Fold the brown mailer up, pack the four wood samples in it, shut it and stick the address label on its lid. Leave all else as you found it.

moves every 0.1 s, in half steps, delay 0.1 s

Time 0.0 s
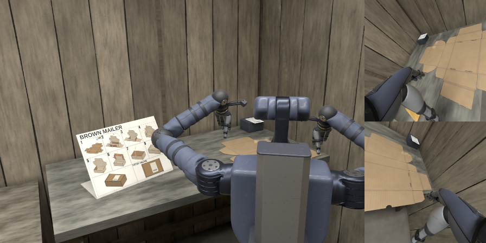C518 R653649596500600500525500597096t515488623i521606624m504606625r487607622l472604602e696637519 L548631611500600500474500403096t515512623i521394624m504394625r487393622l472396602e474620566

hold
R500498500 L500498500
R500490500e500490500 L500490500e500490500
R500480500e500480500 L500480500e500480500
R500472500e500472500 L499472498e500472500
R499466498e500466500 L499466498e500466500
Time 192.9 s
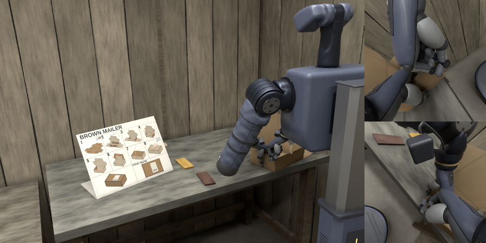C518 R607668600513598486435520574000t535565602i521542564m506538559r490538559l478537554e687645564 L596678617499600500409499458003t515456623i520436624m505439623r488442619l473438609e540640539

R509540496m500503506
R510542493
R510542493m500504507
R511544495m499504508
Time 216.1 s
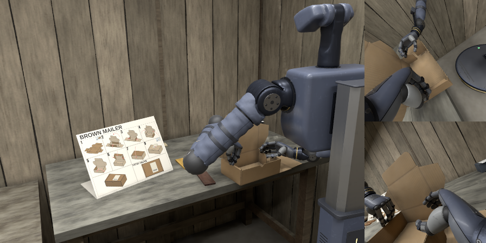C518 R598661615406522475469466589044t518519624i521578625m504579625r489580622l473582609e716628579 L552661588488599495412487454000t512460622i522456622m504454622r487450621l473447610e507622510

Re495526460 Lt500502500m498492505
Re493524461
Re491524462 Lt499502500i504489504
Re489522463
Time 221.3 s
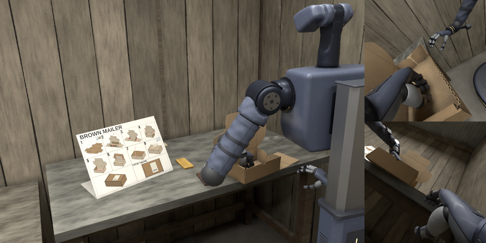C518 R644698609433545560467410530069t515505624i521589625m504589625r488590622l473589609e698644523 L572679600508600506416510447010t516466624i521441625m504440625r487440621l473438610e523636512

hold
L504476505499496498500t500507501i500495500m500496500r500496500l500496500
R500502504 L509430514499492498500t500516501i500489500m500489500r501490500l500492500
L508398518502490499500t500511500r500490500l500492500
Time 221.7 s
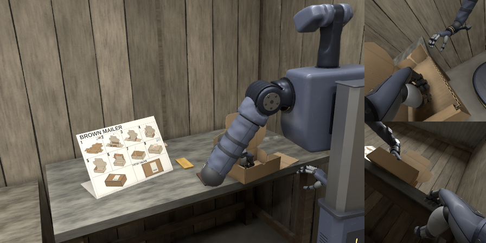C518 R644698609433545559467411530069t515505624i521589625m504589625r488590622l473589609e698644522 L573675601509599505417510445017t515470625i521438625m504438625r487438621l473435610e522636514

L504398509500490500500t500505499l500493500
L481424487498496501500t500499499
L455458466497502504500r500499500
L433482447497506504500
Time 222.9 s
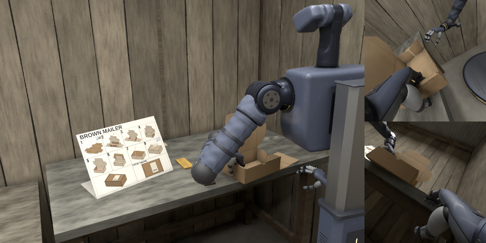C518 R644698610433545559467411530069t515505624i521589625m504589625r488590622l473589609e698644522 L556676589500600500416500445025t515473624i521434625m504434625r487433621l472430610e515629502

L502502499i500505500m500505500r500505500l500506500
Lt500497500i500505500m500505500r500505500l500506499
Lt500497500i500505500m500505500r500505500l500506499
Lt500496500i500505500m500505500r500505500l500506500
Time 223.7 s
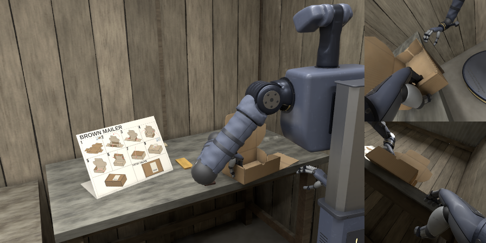C518 R644698610433545559467411530069t515505624i521589625m504589625r488590622l473589609e698644522 L556676588500600500413500451007t515467625i521445626m504445626r487445622l472444609e513628504

L489500496500528500500t502476490i499512494m500504497
L491500495500528500500t503469486i499517492m500507496r501504498
L491500495500526500500t502471487i499518492r501505498
L495500498500516500500i499520491m501507496r501504498l500501500
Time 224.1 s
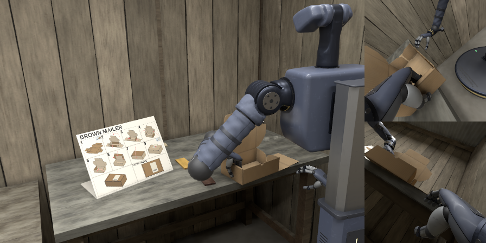C518 R644698610433545559467411530069t515505624i521589625m504589625r488590622l473589609e698644522 L554676588500600500404500470003t517463623i521444626m504446624r487450621l472448609e511626508

Lm501507497r501503499
hold
hold
hold
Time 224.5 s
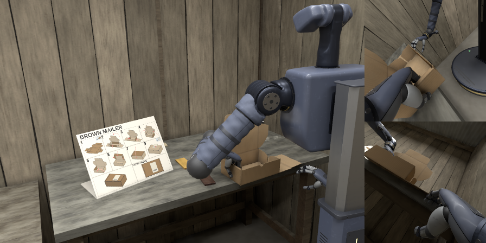C518 R644698610433545559467411530069t515505624i521589625m504589625r488590622l473589609e698644522 L553676588500600500403500475003t516464624i517444625m504446625r488450621l472448609e511626509

Lt501479492i503516494m500505498r500502499
Lt500492497i501505498m500502499r500501500
Lt500501500i499499500m500499500r500499500l500499500
Lt500502500i499498500m500498500r500498500l500497500
Lt500503500i499497500m500497500r500496500l500496500
Lt500503500i499496500m500496500r500495500l500495500
Lt499510500i500490500m500489500r500484501l500485500
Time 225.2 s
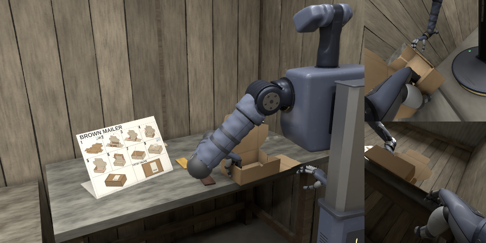C518 R644698610433545559467411530069t515505624i521589625m504589625r488590622l473589609e698644522 L553676588500600500403500475010t516467624i516441625m504443625r488447622l473445609e511626509

Lt499507501i502491500m500489501r500486500
Li504494500r500490500
Ll500496500
Li503500500
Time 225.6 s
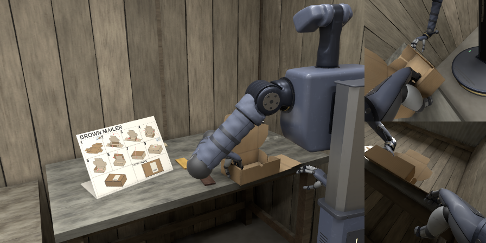C518 R644698610433545559467411530069t515505624i521589625m504589625r488590622l473589609e698644522 L553676588500600500403500475027t515475625i519432625m504432625r488432622l473431609e511626509

Lr500499500
Li501500500l500499500
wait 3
L500492500500498500500
L500452500501490497500
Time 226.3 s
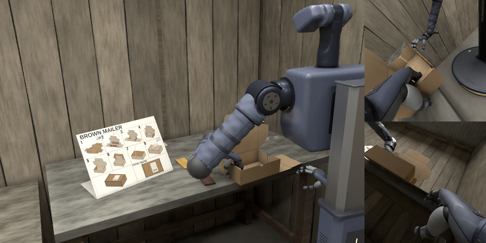C518 R644698610433545559467411530069t515505624i521589625m504589625r488590622l473589609e698644522 L553676588500600500403500475028t515475625i521432625m504432626r488431622l473429609e511626508

L500412500502480495500
L506402504501476493500
L518416511501478493500
L547452533503484492500
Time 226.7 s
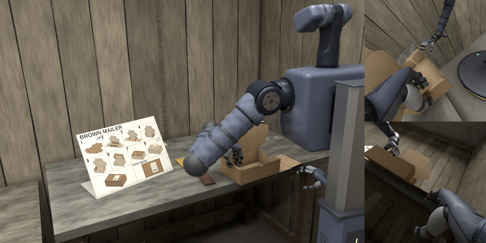C518 R644698609433545559467411530069t515505624i521589625m504589625r488590622l473589609e698644523 L554658588504600502408504461028t515475625i521432625m504432626r488431622l473429609e507622507

L574488554503490492500t500495500i500504500m500505500r500505500l500504500
L577514557502492495500t500494500i500505500m500506500r500506500l500505500
L565532549503492496500t500494500i500505500m500506500r500506500l500505500
L536564530t500495500i500505500m500505500r500505500l500505500
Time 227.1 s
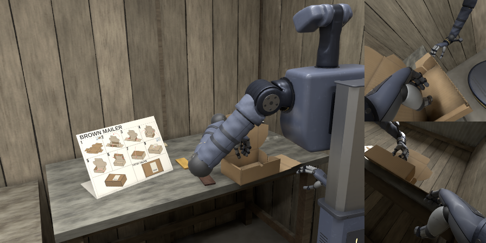C518 R644698610433545559467411530069t515505624i521589625m504589625r488590622l473589609e698644522 L569657599508600504412509453018t515470625i521436625m504437626r488436622l473433609e516631518

L508592512t500495498i500502499m500502499l500504500
L496592502t501488496i500507498m500504498
L496576502502500499500t500497500i500502500m500501500
L498554501t500494499i500504500m500503500
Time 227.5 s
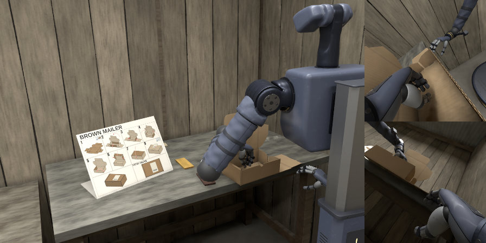C518 R644698609433545559466411530069t515505624i521589625m504589625r488590622l473589609e698644522 L572675602509599504413510452004t516460622i521442624m504442624r488440622l473438609e521635516

L502536499500500500500t501490496i500505498m500503499
L500518500495500498500t500506501i500498500m500499500
L500514500489500496500t499511503i500496501
L498512501487500495500t499514504i500496502m500496502
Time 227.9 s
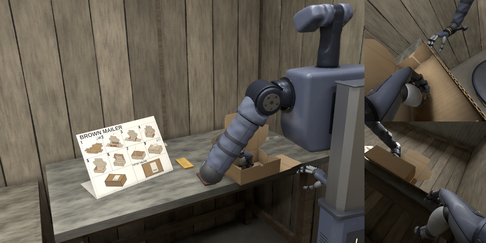C518 R644698609433545559467411530069t515505624i521589625m504589625r488590622l473589609e698644523 L572680603511599503413511452000t516456621i521443624m504444623r488440622l473438609e522635518

L498512501487500495500t499515505i500497502m500495503
Lt499516505i500497502m500494503
L497514495496500500500t498517505i500497501m500493503
Lt498518504m500493503
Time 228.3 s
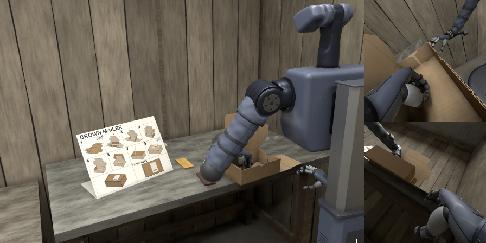C518 R645698609433545559467411530069t515505624i521589625m504589625r488590622l473589609e698644523 L572680603514599497413511451001t516458622i521441626m504443624r488440622l473438609e523635520

L496516495t498520504m500493503
R498498505500498500500 Lt499521504i500501499m500494503
R493492523500486500500 Lt498522504m500494503
R490480540499476498500t500497500i500503500m500503500r500503500l500502500 Lt498522504
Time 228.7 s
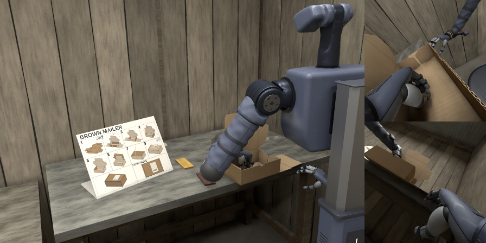C518 R644698610432545558466411530069t515505624i521589625m504589625r488590622l473589609e700644526 L572679603514599497413511451005t516460623i521440625m504441625r488440622l473438609e523635520

R496460533498476496500 Lt498523504
R494442525496478495500l500503499 Lt498523504
R486430531494476492500r497511500l498507498 Lt498523503
R477428535494472487500t500497500i500503500m499506500r497519501l499505498 Lm499498501
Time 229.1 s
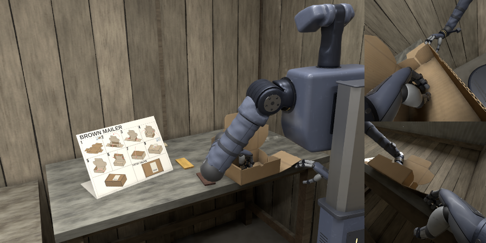C518 R644689614424548544458412524074t515502624i521592625m505590625r490576620l473591609e712641531 L573679603514599497413511451010t515464624i521441625m504438627r488440622l473438609e523635520

R471430527493470486500m499505500r497522500 L491520495t499522503
R476440505492470484500t500497500i500503500m499506499r500505500l500503499 Lt499521503m500500501
R476442496495468485500t500497500i500503500m500506499r500501500l500503499 Lt499504501i500501500m500503499
R472446497495468485500m500504500 Lt499495498i500503499m500505497
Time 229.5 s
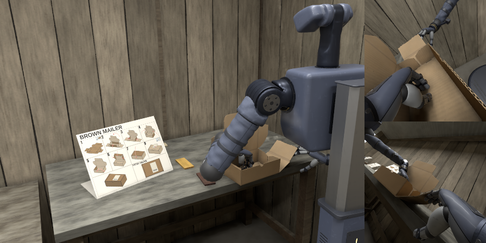C518 R638675617423558524444419517082t515499624i521594625m504597625r487598621l472597606e725633544 L573679603514599497413511451012t516466625i521441625m504437627r488440622l473438609e523635520

R467450500497470484500m500500501 Lt500493498i500504499
R462454500498470486500i501503499m500498500e519472568
R462456500498468486500i501503500e509476571 Lt500494499i500503500m501502500
R462458498499470485500m500499500 Li500502499
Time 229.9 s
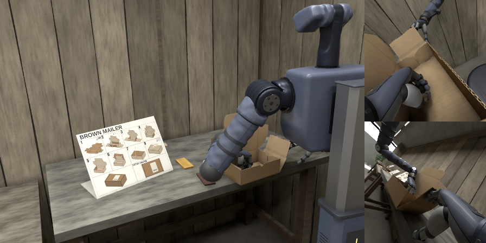C518 R631665616427568504432427504084t515497624i521595625m504597625r487597621l472598606e730627560 L571680603514599496413510451002t516460622i521445624m504441624r488440622l473438609e522635520

R456460496500472482500i500503500 L504516498t500496499i500501499m500502500
R448460493502472481500 Lt499500500i500499500m500500501
R441468492501476479500i500502499 L500514496t499503501i500499501m500498502
R438480491502480477500t500502500i500498499m500497500r500497500l500498501 Lt499504502i500498501
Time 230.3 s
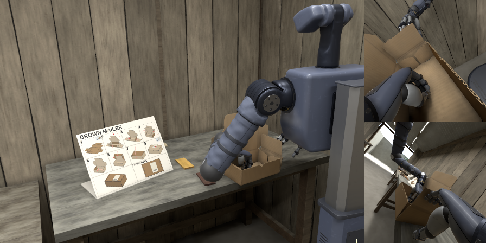C518 R621656614438578490423437487085t515497624i521597626m504597625r487597621l472598606e727622577 L572680603514599496413510451000t517457622i521444624m504444623r488440622l473438609e522635520

R438496491506484475500t500506501i500499500m500498500 Lt499505502
R439514493508486474500t501515501i500495501m500496500r500496500l500496502
R441530497506484475500t501523500i500491501m500494500 Lt499506501i500499500
R450536501507484477500t501524499i499488501m500492500 Lt499506502m500497502
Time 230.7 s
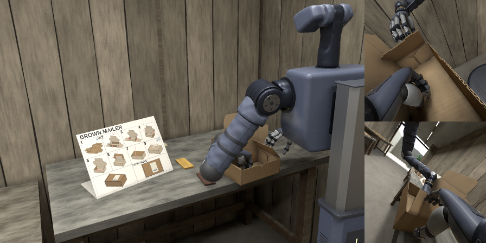C518 R609657611456589487415454474070t515508625i521592626m504593625r487594621l472595607e716621590 L572680603514599497413510451000t517458622i521443625m504444624r488440622l473438609e522635520

R471526505504490485500t499490499i500501499m501500500
R491510504i500506499m500503500 Lt499506502i500499500
Rt499481499i500508498m500503500
Rt500493499i500504499
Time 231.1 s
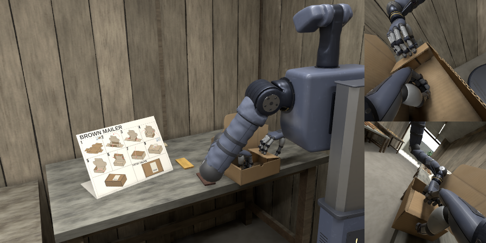C518 R604661612465593486413462468071t515505625i521591626m504591625r487593621l472593608e711621594 L572680603514599497413510451000t517458622i521442625m504445623r488440622l473438609e522635520

Ri500501500m500501500 Lt499507502
R496504502502500499500t501504500i500495500m500497500r500496500l500497501
R491514504504496494500t501507501i500494501m500498500
R484524508504492489500t501515500i500491500m500496500r500493500l500494501 Lt499506502
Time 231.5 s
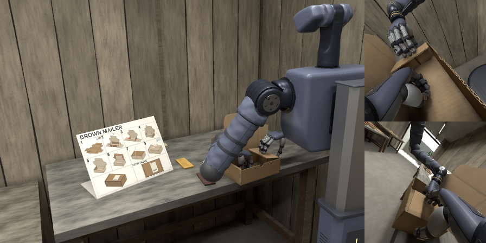C518 R604662612465593487413463467072t515503624i521590625m504591625r487591621l473591608e709621595 L572680603514599497413510451000t517458622i521441625m504445623r488440622l473438609e523635520

R486524509505492487500t501524498i500487500m500493500r500494500l500495501
R494518505505492487500t502532494i499482498m500489499r500494500l500495500 Lt499505502
R497514504505494487500t502528493i499481498m500487499r500492500l500493500
R494514501506494489500t500519495i500487498m500490499r500490500l500491500
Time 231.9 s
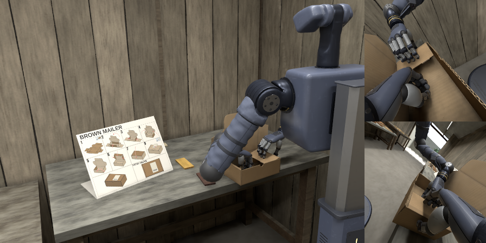C518 R602667613475596489412473460040t517523623i521576625m504581624r487583621l473584609e705620598 L572680603514599496413510451000t516458622i521441625m504445623r488440622l473438609e522635520

R488516499506494489500t499508499i500494500m500496500r500491500l500492500 Lt499506502
R488518499506494489500t498505500i500497500
R491520500504496489500
R494518501504498489500t498506499i500501500
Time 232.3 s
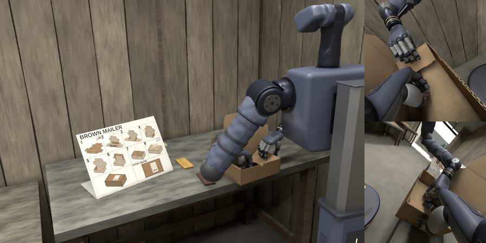C518 R602669614484598493412482456033t517525623i521571624m504575624r487573621l473575609e701618601 L572680603514599496413510451001t516458622i521441625m504444624r488440622l473438609e522635520

R496516500505498491500t499507499i500498500m500497500r500496500l500496500
R497516499505498491500i500498500
R497518499503498492500
R498520501503498492500t499503500i500500501
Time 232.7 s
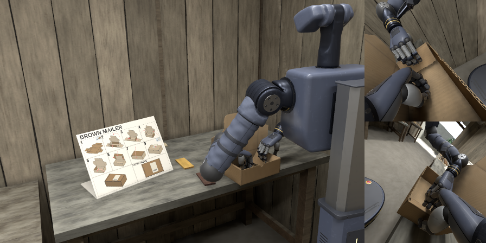C518 R602671614491600496412490454031t515526623i521571624m504572624r487570621l473572609e699618603 L572680603514599496413510451001t516458622i521441625m504444624r488440622l473438609e523635520

R498520501503498492500t500501500i500501501m500501501 Lt499507502
R497520499503498492500t500499500
R499520498503498492500i500498500m500499501l500497500
R500518500504498494500
